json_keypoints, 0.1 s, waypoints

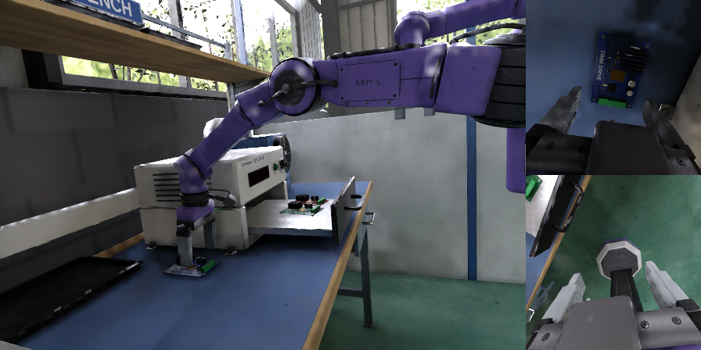R 453 -6 332, 0 0 -100, 0 -100 0, 94. L 579 583 51, 6 6 -100, 71 -70 0, 94. Camera -189 695 340, 92 -36 -15, -38 -92 -10
{"right": {"points": [453.2, -6.4, 451.7, 453.3, 50.6, 331.7, 453.3, -63.4, 331.7]}, "left": {"points": [572.2, 575.9, 171.0, 619.9, 542.7, 51.5, 538.6, 622.7, 51.2]}}

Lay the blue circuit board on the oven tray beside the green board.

{"right": {"points": [453.1, -7.2, 451.7, 453.1, 49.8, 331.7, 453.1, -64.2, 331.7]}, "left": {"points": [572.6, 574.5, 165.5, 620.9, 541.5, 46.2, 539.7, 621.5, 45.7]}}
